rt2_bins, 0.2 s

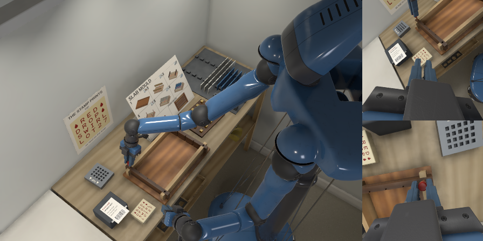R 685 -72 119, 14 24 -96, 82 -57 -2, 18. L 488 222 242, 44 -65 -62, -88 -18 -45, 10. Base. Camera 436 804 1580, 0 -62 -79, -100 -2 2

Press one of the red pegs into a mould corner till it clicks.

0 128 128 119 128 127 128 255 128 128 128 128 128 128 228 128 128 128
